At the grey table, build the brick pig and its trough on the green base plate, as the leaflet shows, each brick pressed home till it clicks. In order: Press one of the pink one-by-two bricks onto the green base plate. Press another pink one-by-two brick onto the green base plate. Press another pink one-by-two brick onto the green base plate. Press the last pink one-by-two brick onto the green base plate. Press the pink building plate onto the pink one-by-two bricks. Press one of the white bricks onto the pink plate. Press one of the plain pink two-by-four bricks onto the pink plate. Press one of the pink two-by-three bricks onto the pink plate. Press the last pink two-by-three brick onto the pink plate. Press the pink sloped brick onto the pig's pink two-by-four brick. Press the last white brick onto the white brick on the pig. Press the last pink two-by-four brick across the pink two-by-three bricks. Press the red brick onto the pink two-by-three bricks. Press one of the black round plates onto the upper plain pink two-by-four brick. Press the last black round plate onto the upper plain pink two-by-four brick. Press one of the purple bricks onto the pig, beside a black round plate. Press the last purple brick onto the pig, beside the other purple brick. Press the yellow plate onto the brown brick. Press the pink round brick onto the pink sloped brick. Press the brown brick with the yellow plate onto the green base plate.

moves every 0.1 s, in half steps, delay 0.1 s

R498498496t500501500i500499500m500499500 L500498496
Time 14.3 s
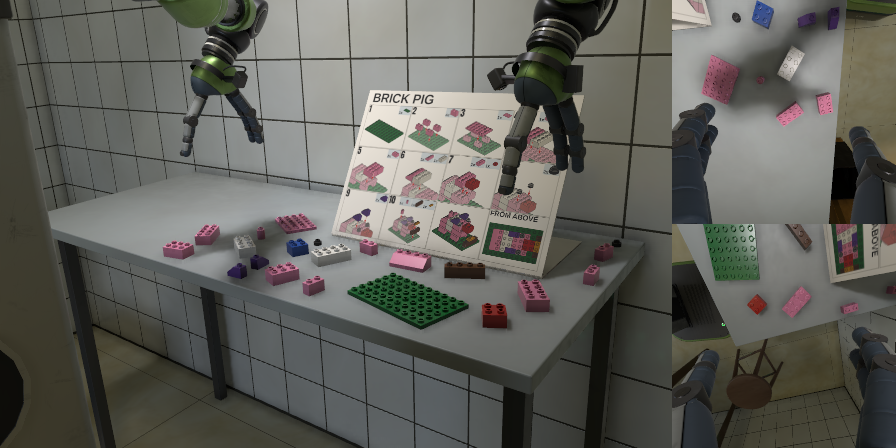C518 R562545445500600500575500566126t500425646i512574647m488574647e539463382 L444545533500600500425500434126t500575645i512426647m488426647e445473460

R495504494502504499500t500509500i500491500m500491500
R490516489503512496500t500512500i500488500m500488500
R476534478507528492500t500511500i500489500m500489500 L499496498
R459554464513548490500t500510499i500490499m500490499
R435558438512560492500t500511500i500489500m500489500
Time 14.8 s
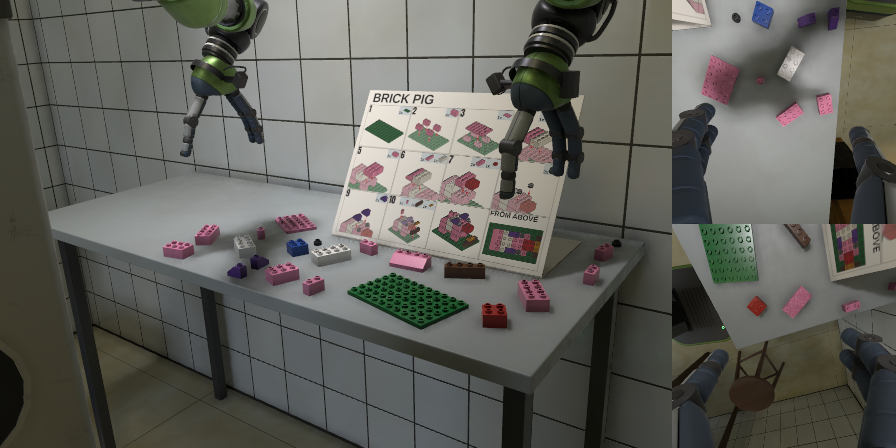C518 R561547444502600501579498561108t500436646i512562647m488562647e538466379 L444545533500600500425500434126t500575645i512426647m488426647e445473460

R415550408506566499500t500511500i500489500m500489500
R400534386500564504500t500512500i500488500m500488500
R394522373495564509500t500511500i500489500m500489500
R389516371495566509500t500511500i500489500m500489500
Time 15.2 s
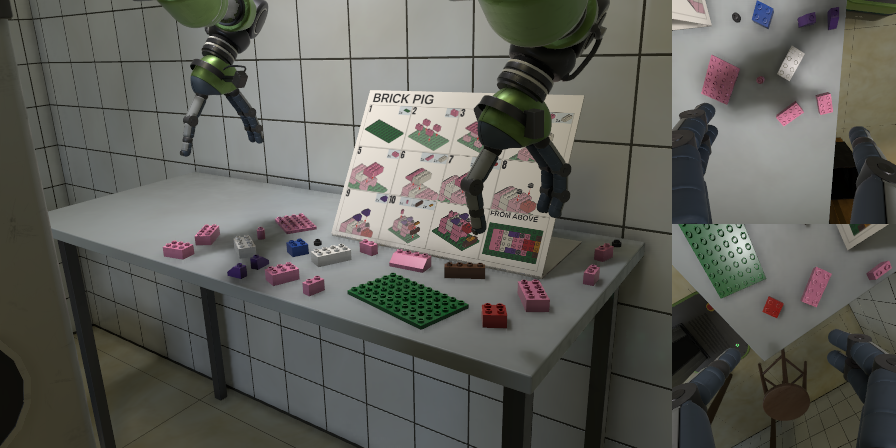C518 R550556432505600504595494531083t500449646i512549647m488549647e527483358 L444545533500600500425500434126t500575645i512426647m488426647e445473460

R385516373498572510500t500511500i500488500m500488500
R383522374499578507500t500504500i500497500m500497500
R384530375500584504500t500512498i500490499m500490499
R386538375499588503500t500503499i500498499m500498499 L500498496
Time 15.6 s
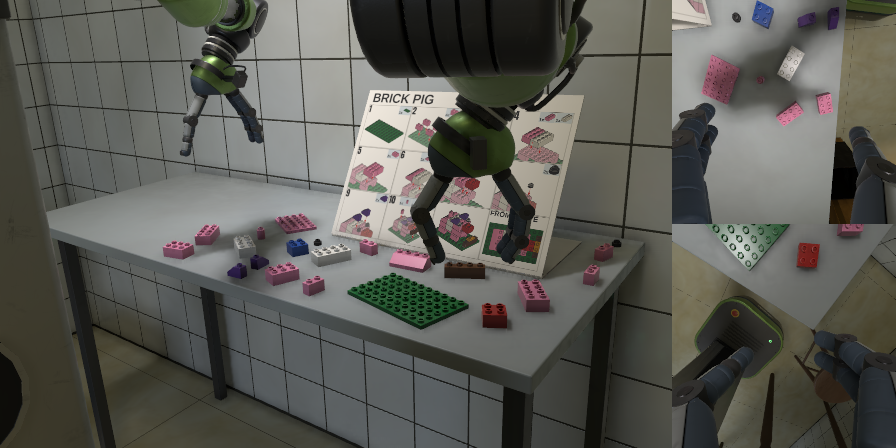C518 R532559412502600501600498493058t500461646i512537647m488537647e514492331 L444545533500600500425500434126t500575645i512426647m488426647e445473460

R387544376499590503500t500511498i500491499m500491499
R387546376501590502500t500498500i500501500m500501500
R388546378501586502500t500498501
R395542384502576499500
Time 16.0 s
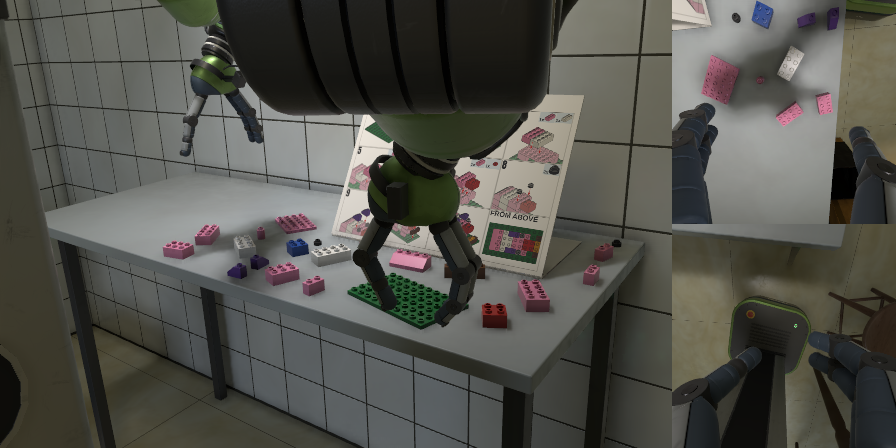C518 R514566392501600499585498447045t500469644i512531646m488531646e504491302 L444545533500600500425500434126t500575645i512426647m488426647e445473460

R404538395502566499500t500498501
R423530417503550501500
R443522440504534503500
R463514464504520503500
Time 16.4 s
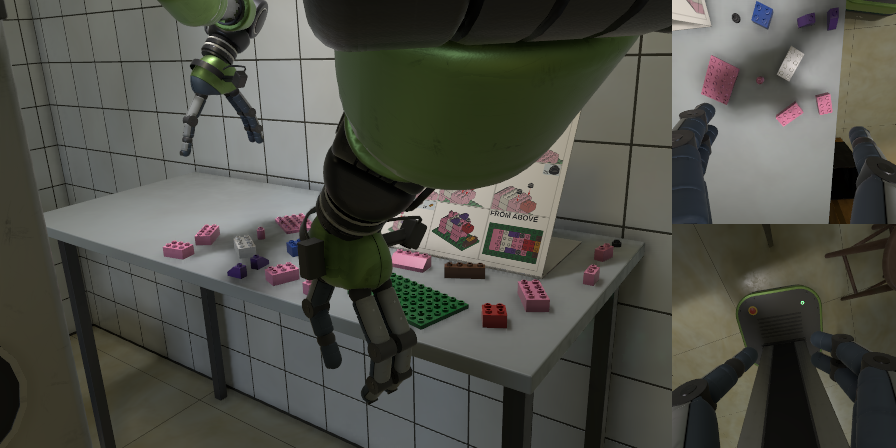C518 R498572375502600498558497419052t500465646i512534646m488534646e511484281 L444545533500600500425500434126t500575645i512426647m488426647e445473461

hold
hold
R496500495
hold
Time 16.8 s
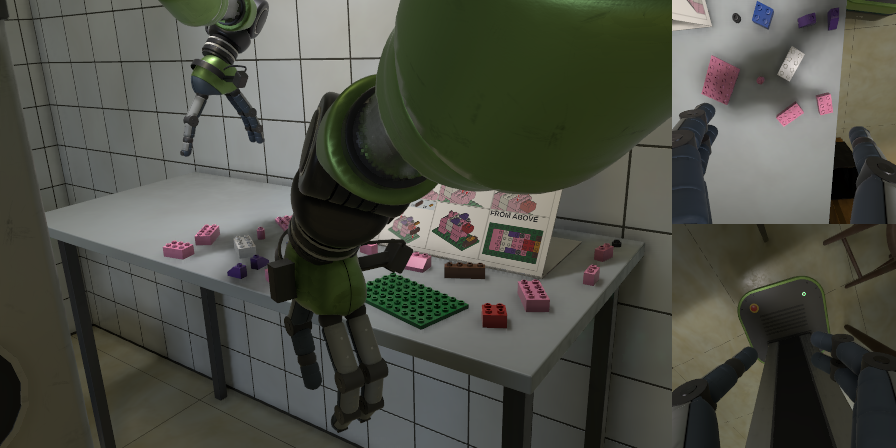C518 R494574370501600499551499414052t500465646i512534646m488534646e518482279 L444545533500600500425500434126t500575645i512426647m488426647e445473461

hold
hold
B504504502
B511511504
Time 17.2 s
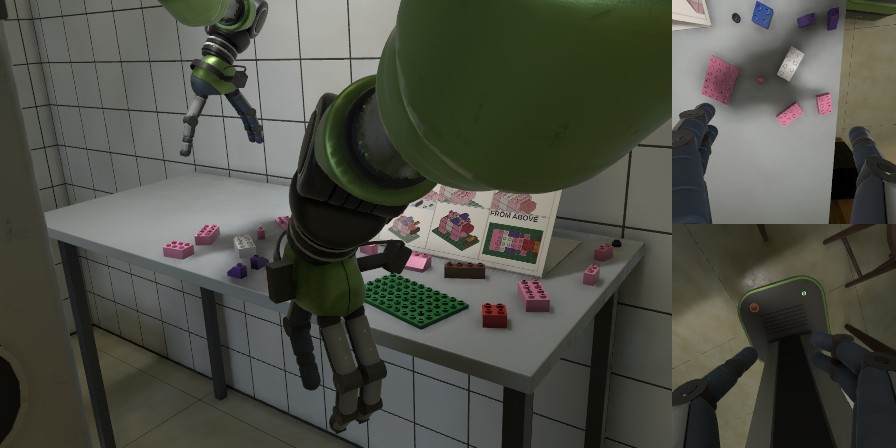C518 R493574370500600499551499414052t500465646i512534646m488534646e518482278 L444545533500600500425500434126t500575645i512426647m488426647e445473461

B519519507
B526526510
B532533513
B537539515
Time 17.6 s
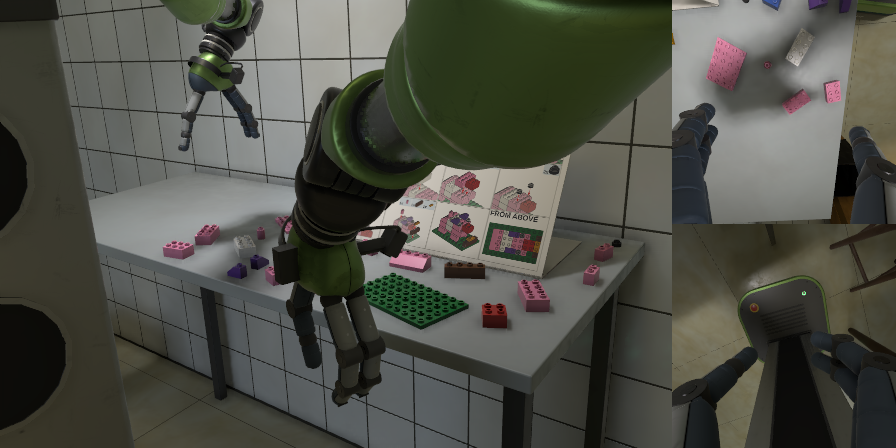C518 R494574382500600500553500415052t500465646i512534646m488534646e520482289 L440544544500600500426500432126t500575645i512426647m488426647e444473470

B541543517
B545546518
B547549519
B548550519
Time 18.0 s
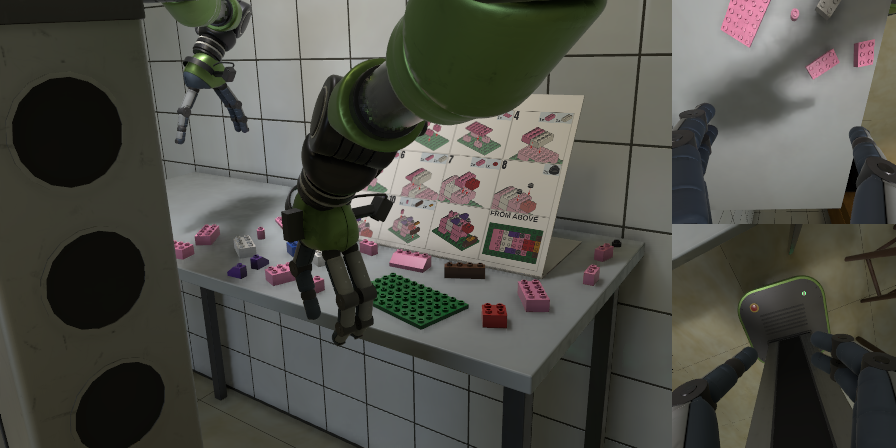C518 R493574411501600499557499418052t500465646i512534646m488534646e524482317 L432545569500600500430500429126t500575645i512426647m488426647e439473494

B548550519
B547549519
B545547519
B542543517
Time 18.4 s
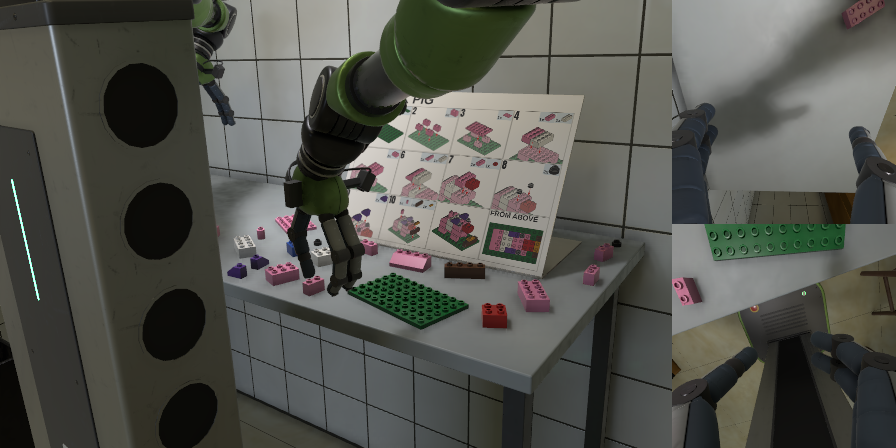C518 R490574442501600499562499421052t500465646i512534646m488534646e527482350 L420545597500600500434500425126t500575645i512426647m488426647e432473522

B538539515
B532533513
B526527511
B520520508
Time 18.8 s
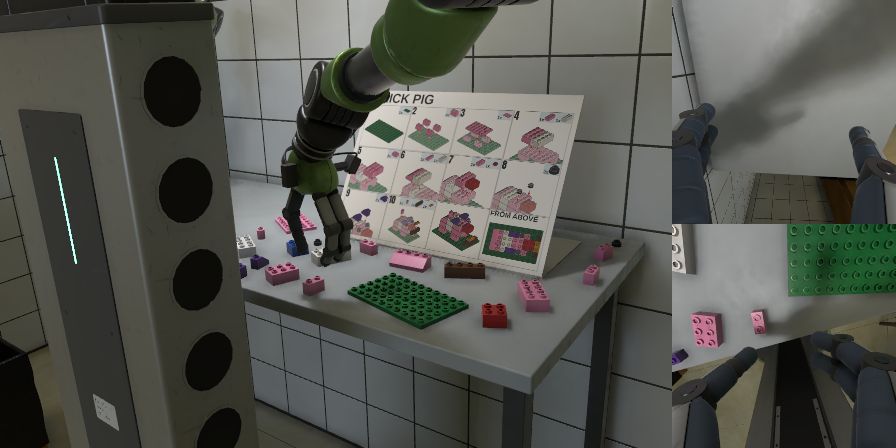C518 R487574465501600499565499424052t500465646i512534646m488534646e528482376 L410546617500600500437500422126t500575645i512426647m488426647e425473543

B513513505
hold
hold
hold
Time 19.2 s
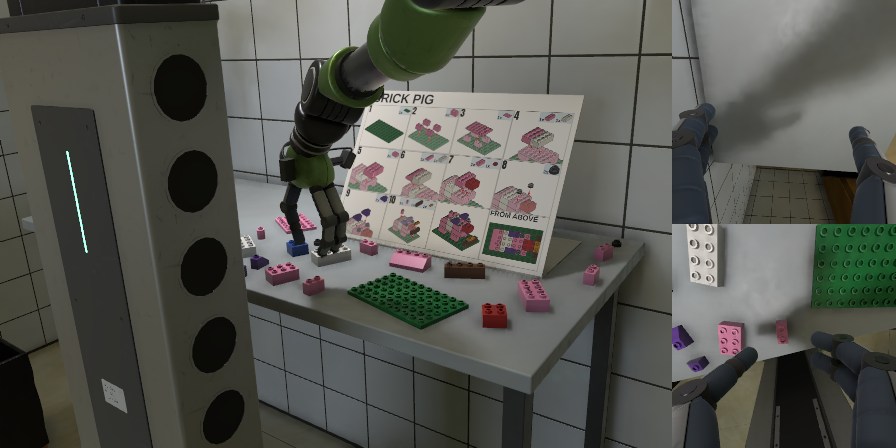C518 R486574472501600499566499425052t500465646i512534646m488534646e528482386 L407546623500600500438500421126t500575645i512426647m488426647e422473551

hold
hold
hold
hold
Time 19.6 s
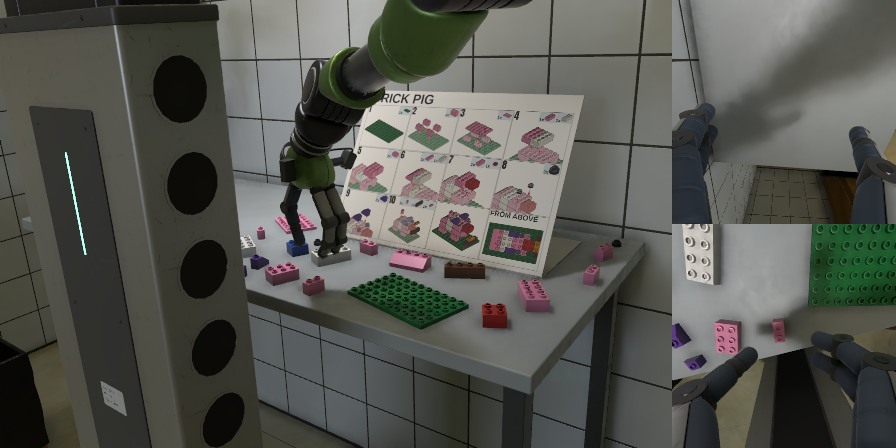C518 R486574471501600499566499425052t500465646i512534646m488534646e528482386 L408545622500600500438500421126t500575645i512426647m488426647e422473551

hold
hold
hold
R499512498t500505500i500495501m500495501
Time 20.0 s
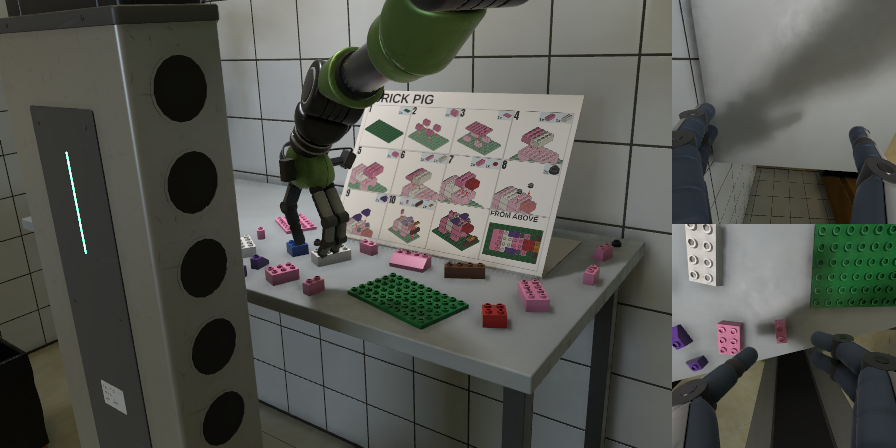C518 R486574472501600499566499425052t500465646i512534646m488534646e528482386 L407545622500600500438500421126t500575645i512426647m488426647e422473551

R498526501
R496546502t500505500i500495500m500495500
R496558502t500505500i500494500m500494500
R496560500t500506500i500494500m500494500
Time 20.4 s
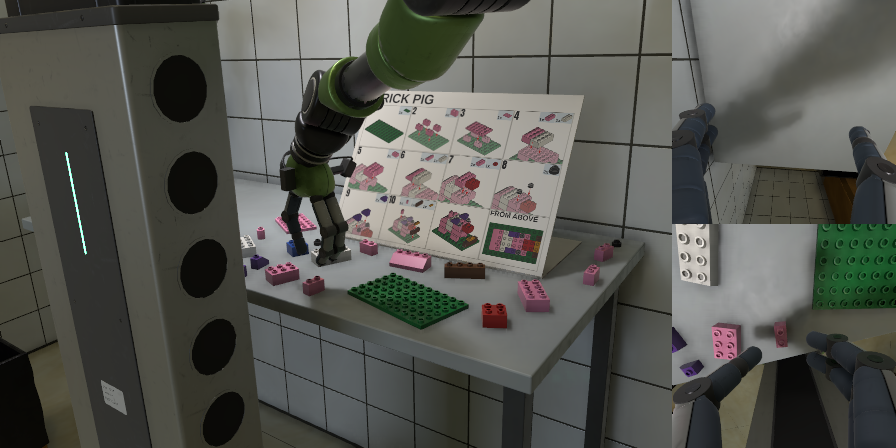C518 R486579472501600499566499425042t500470646i512529647m488529647e527483387 L408545622500600500438500421126t500575645i512426647m488426647e422473551

R497554499t500506500i500495500m500495500
R499544498t500506500i500494500m500494500
R499534498t500506500i500494500m500494500
R499522498t500506500i500494500m500494500
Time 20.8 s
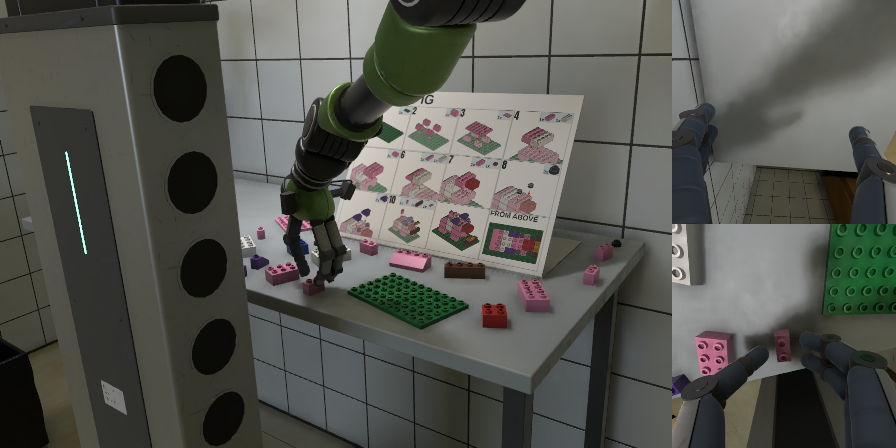C518 R485587472501600499566499425029t500477646i512523647m488523647e526485392 L408545622500600500438500421126t500575645i512426647m488426647e422473551

Rt500506500i500494500m500494500
R499504498t500506500i500494500m500494500
Rt500506500i500494500m500494500
Rt500506500i500494500m500494500
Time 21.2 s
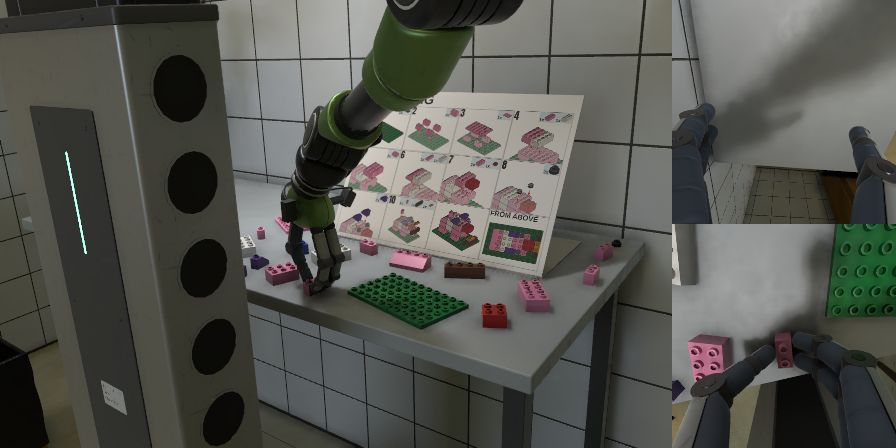C518 R485589472501600499566499425015t500484646i512516647m488516647e525486393 L408545622500600500438500421126t500575645i512426647m488426647e422473551

Rt500501499i500499499m500499499
Rt500510496i500492497m500492497
Rt500518490i500486493m500486493
Rt500524487i500481491m500481491
hold
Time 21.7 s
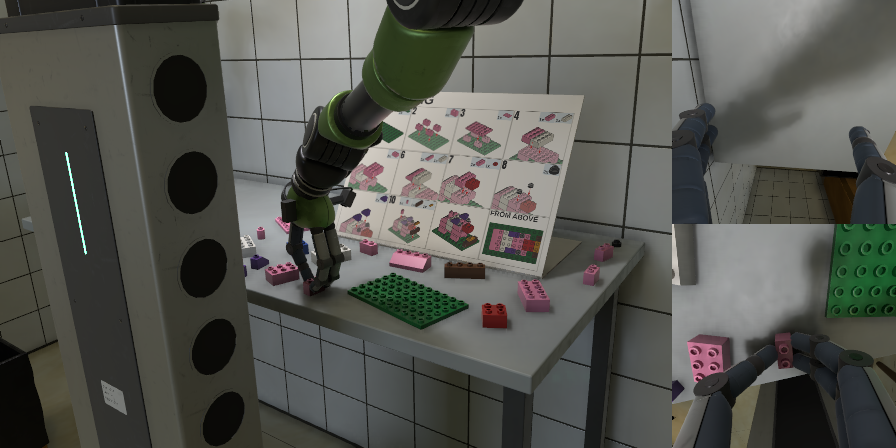C518 R485589472501600499566499425010t500487645i512514647m488514647e525486393 L408545622500600500438500421126t500575645i512426647m488426647e422473551

Rt500521489i500481492
Rm500481492
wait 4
R500500496
hold
hold
hold
R499488498
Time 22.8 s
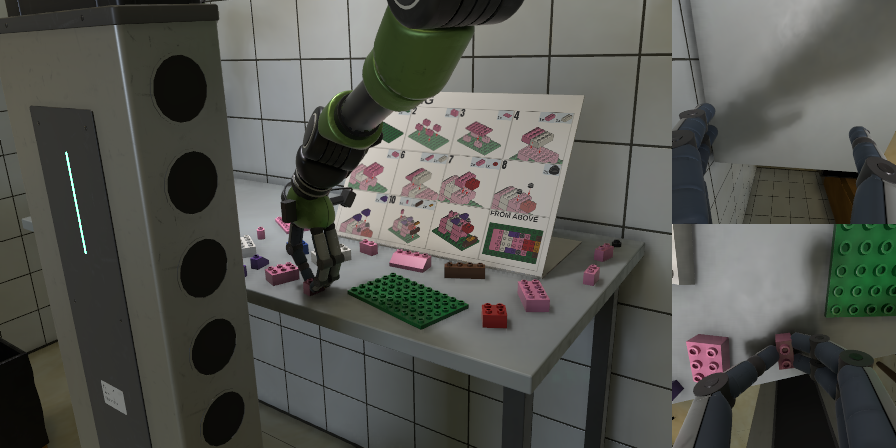C518 R485589472501600499566499425009t500488644i512514646m488514646e525486393 L408545622500600500438500421126t500575645i512426647m488426647e422473551

R501474497500498500500
R508462498500492500500
R516458497500482500500
R532464498499462498500
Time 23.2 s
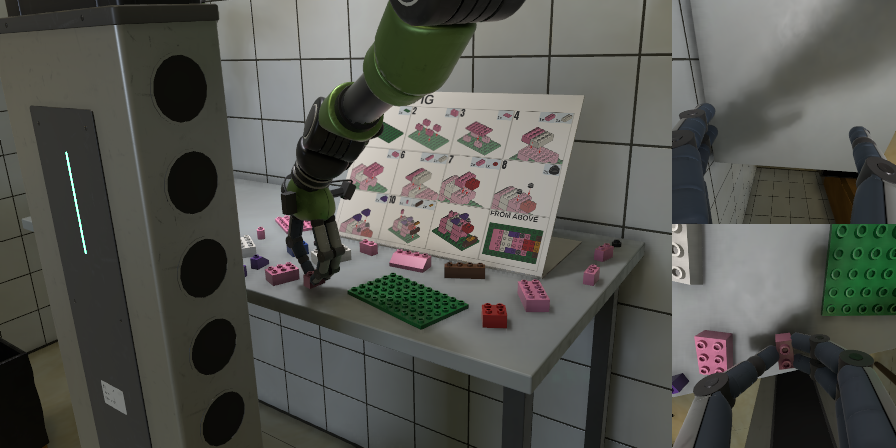C518 R486586472501600499568499426009t500488644i512514646m488514646e525485391 L408545622500600500438500421126t500575645i512426647m488426647e422473551

R546472498499444498500
R554482501499428498500
R558488501499414498500
R561494502499406498500
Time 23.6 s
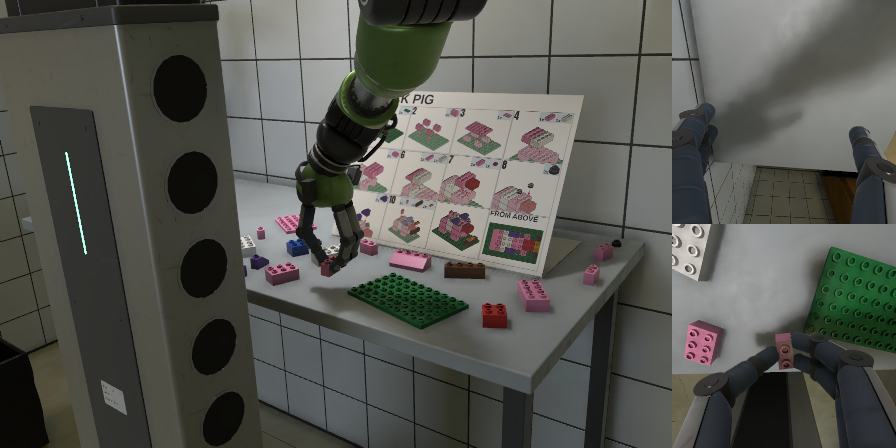C518 R493581472502600499586497450009t500488644i512514646m488514646e517485387 L408545622500600500438500421126t500575645i512426647m488426647e422473551

R564498501499402498500
R564502501499402498500
R565504498499400498500
R565506498500402496500
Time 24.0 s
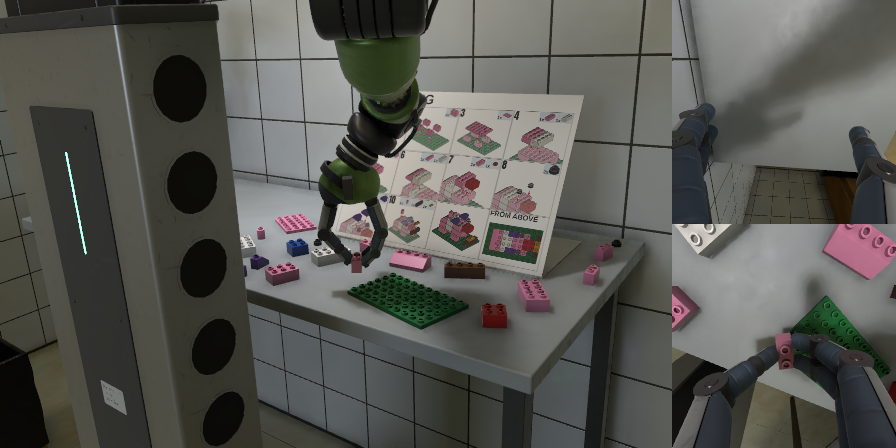C518 R503581473504600501600496500009t500488644i512514646m488514646e507487394 L407545622500600500438500421126t500575645i512426647m488426647e422473551

R567508497500406496500
R561508498500418496500
R549510497498436496500
R535514499499456498500
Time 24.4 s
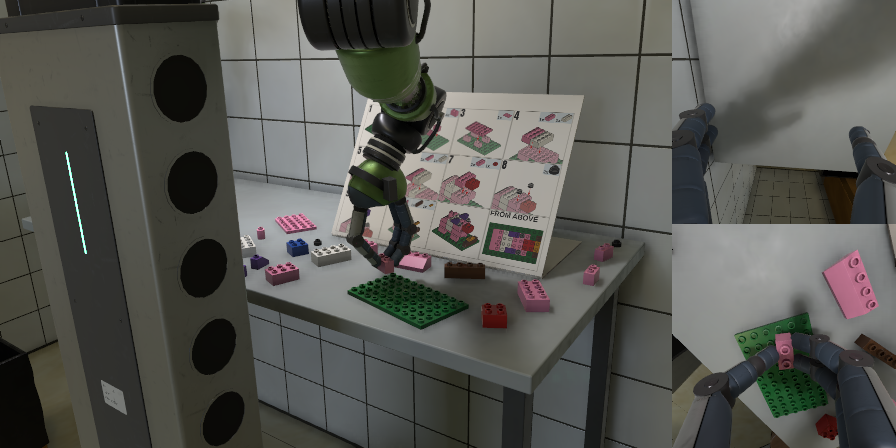C518 R513582473504600504588494548009t500488644i512514646m488514646e505490403 L408545622500600500438500421126t500575645i512426647m488426647e422473551

R523520498499476498500
R514520498
Rt500520490i500480491m500480491
hold
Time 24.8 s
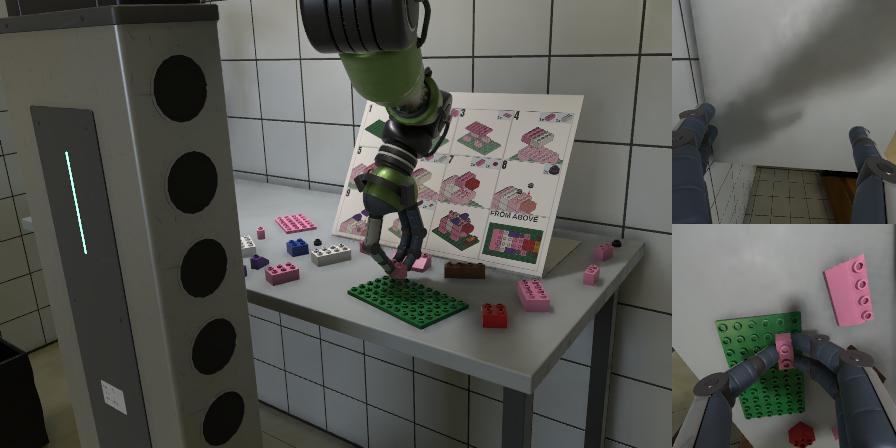C518 R517585473504600504580494560009t500488644i512514646m488514646e506491407 L408545622500600500438500421126t500575645i512426647m488426647e422473551

hold
hold
R497502499502500499500
R493504499
R493506499501500497500
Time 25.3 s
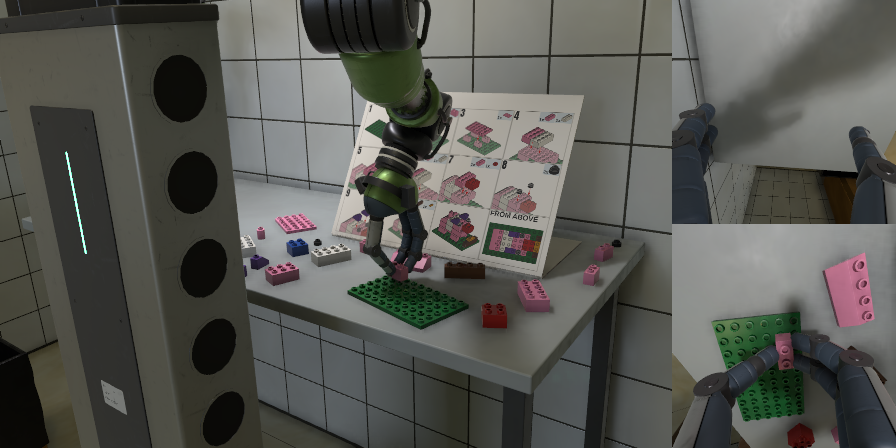C518 R517586473505600504579494560009t500488644i512514646m488514646e506491407 L407545622500600500438500421126t500575645i512426647m488426647e422473551

R495506498
R499506498502500499500
R501506497
R501506497
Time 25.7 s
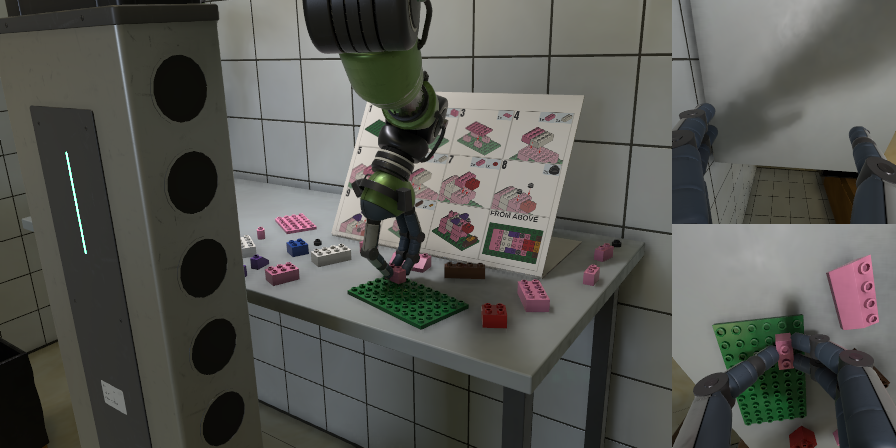C518 R516587473506600505579493560009t500488644i512514646m488514646e506491407 L407545622500600500438500421126t500575645i512426647m488426647e422473551

R501508497
R501512497
R501516497
R501520497
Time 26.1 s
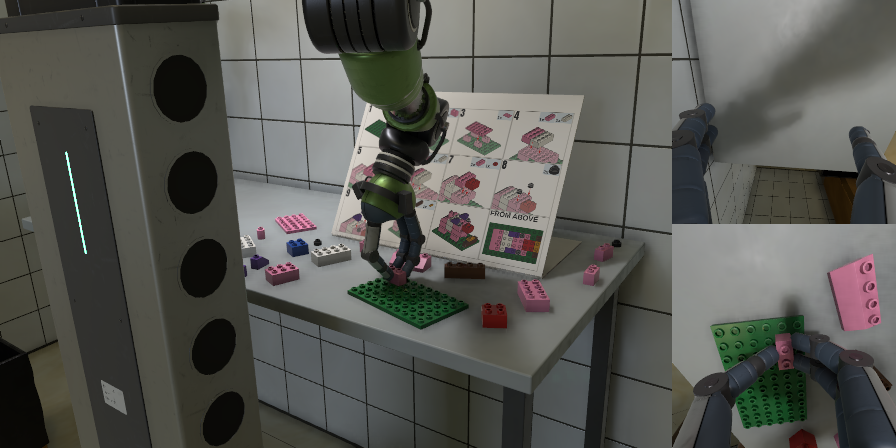C518 R517588473505600505579493560009t500488644i512514646m488514646e506491407 L407545622500600500438500421126t500575645i512426647m488426647e422473551

R501518497
R501518497
R501518497t500522489i500482492m500482492
hold
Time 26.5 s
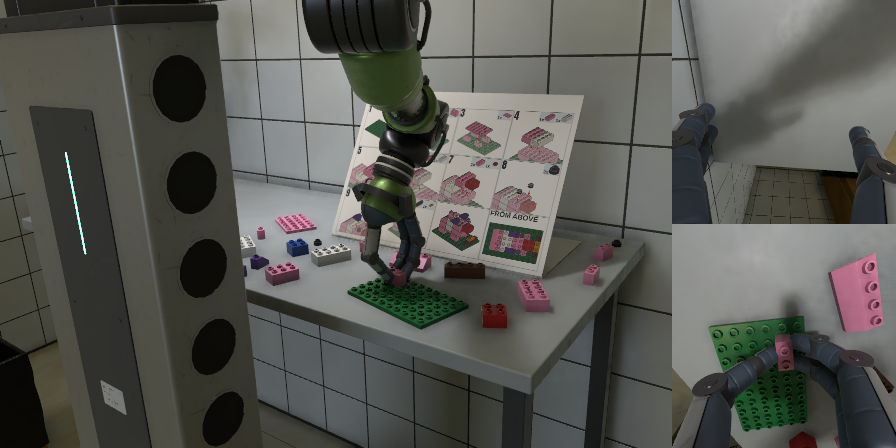C518 R517589473506600505579492560009t500487644i512514646m488514646e506491408 L407545622500600500438500421126t500575645i512426647m488426647e422472551

R501516497
R501508497
R501502497
R501500497
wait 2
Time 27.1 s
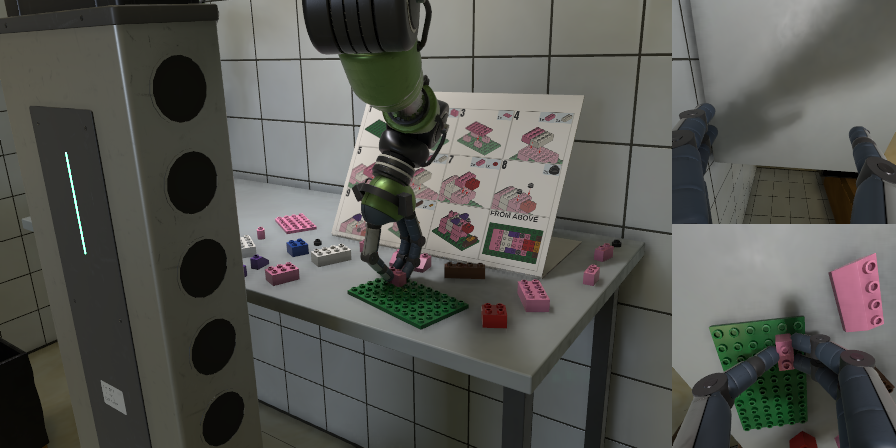C518 R517589473505600505579493560009t500488644i512514646m488514646e506491408 L408545622500600500438500421126t500575645i512426647m488426647e422473551

hold
R501500497t500516493i500486495m500486495
R501498497t500506498i500495499m500495499
R501496497t500499500i500501500m500501500
R499494498t500498500i500502500m500502500
R499488498t500497499i500503499m500503499
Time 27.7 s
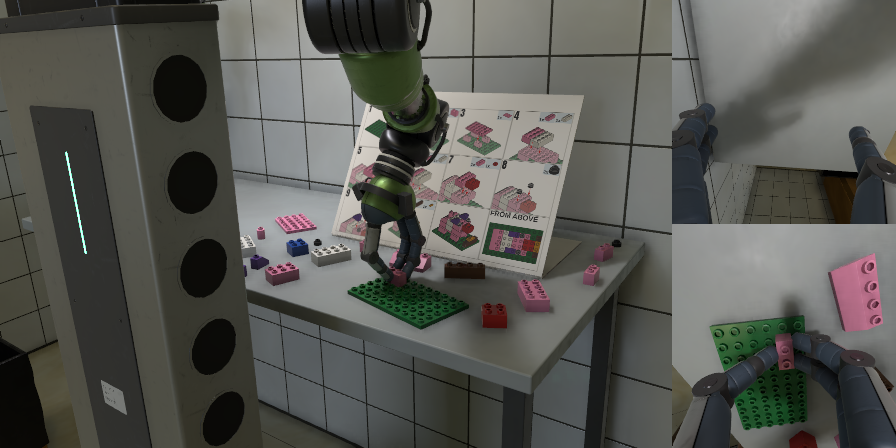C518 R517588473506600505579493560012t500487644i512515647m488515647e506491408 L407545622500600500438500421126t500575645i512426647m488426647e422473551

R499478498t500496499i500504499m500504499
R501464497500502500500t500486501i500512500m500512500
R501448497500506500500t500479502i500519501m500520501
R501424497500516500500t500477502i500521501m500521501
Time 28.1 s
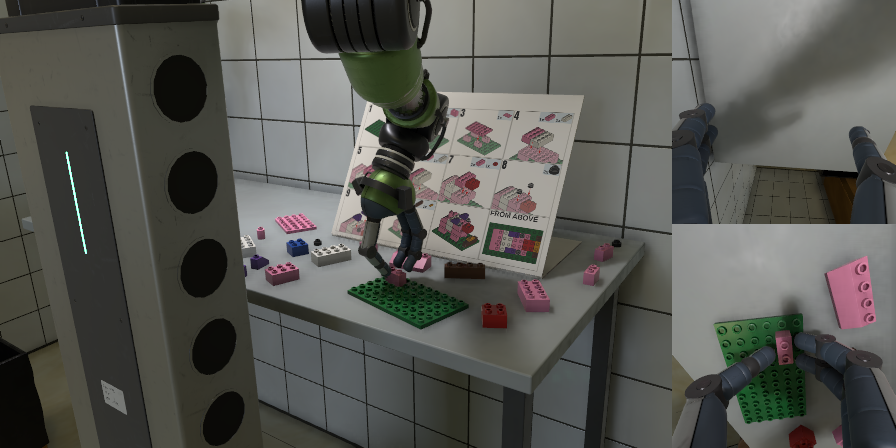C518 R517585473506600505580493560023t500481644i512521646m488520646e506490406 L408545622500600500438500421126t500575645i512426647m488426647e422473551

R499400498500530500500
R499374498503546501500
R498354496503558501500
R501342497505566502500
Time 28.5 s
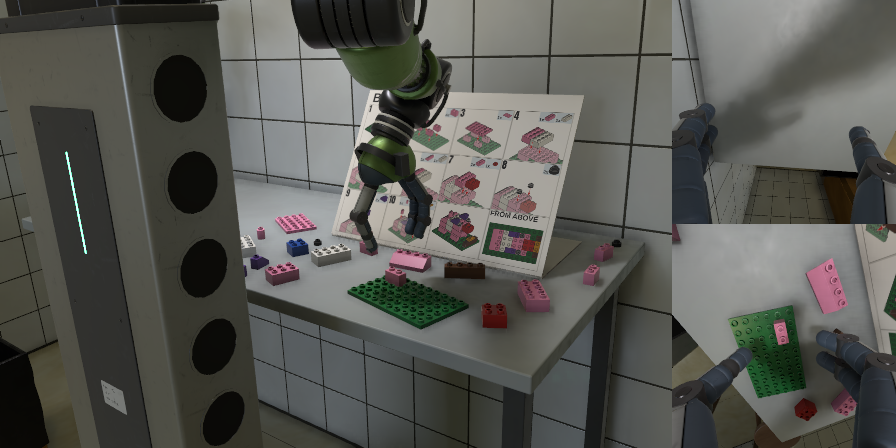C518 R517571473506600504587492549064t500459646i512540647m488540647e503489400 L408545622500600500438500421126t500575645i512426647m488426647e422473551

R501336497505572502500
R508336498508578503500
R518336500511582504500
R539346508511586504500
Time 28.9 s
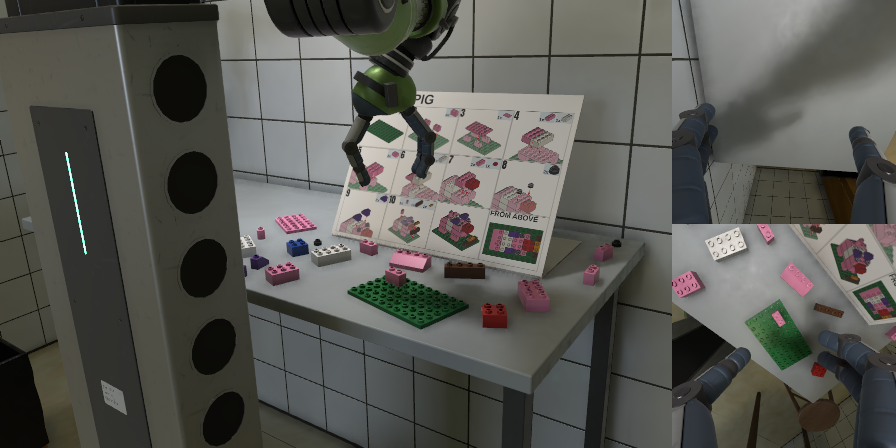C518 R517546473507600505599492513066t500458646i512541647m488541647e498486393 L407545622500600500438500421126t500575645i512426647m488426647e422473551

R565362516509588505500
R600402524504592505500
R632440526501592506500
R653474514496594506500 L502498499
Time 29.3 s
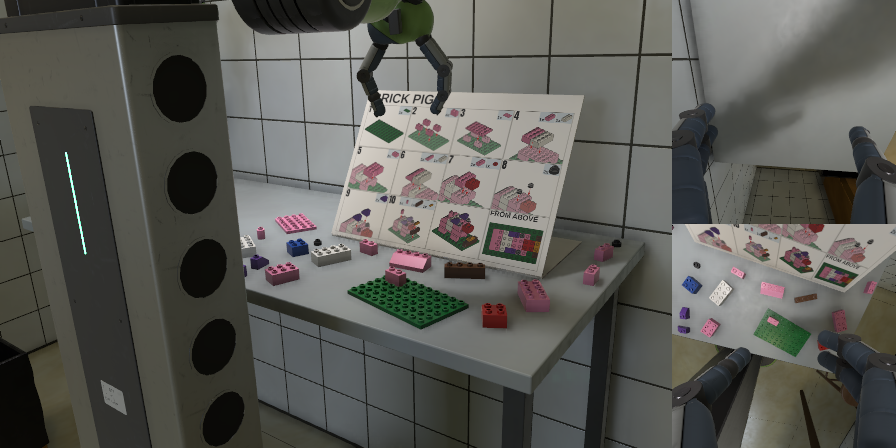C518 R525523476508600506594495466066t500458646i512541647m488541647e492486396 L407545622500600500438500421126t500575645i512426647m488426647e422473551

R661492495493594508500
R658508470493594508500
R652524451493594508500
R636556447495592504500
